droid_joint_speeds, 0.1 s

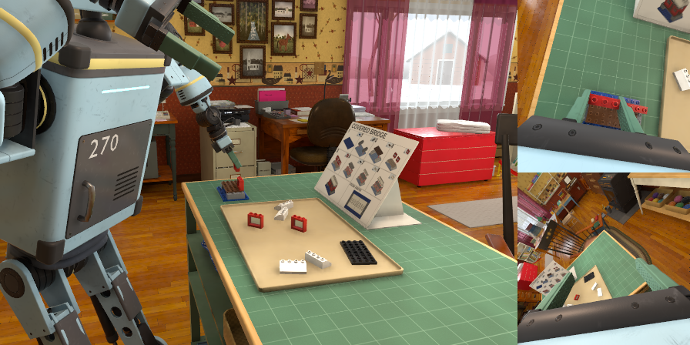R joints 91 59 -27 125 81 -87 -122, 457 -254 511, 74 39 -54, 20 -90 -39, 110. L joints 54 128 -104 115 -37 -3 -33, 123 679 111, 43 26 -87, 53 -85 1, 47. Torso joints 480. Base. Camera 692 -797 501, -30 92 -26, 95 31 0

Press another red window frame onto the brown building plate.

[0.02, -0.02, -0.02, 0.00, -0.01, -0.02, 0.02, 0.00, 0.28, -0.30, -0.36, -0.21, -0.09, -0.15, -0.04, 0.66, 0.000, 0.000, 0.000, 0.00]
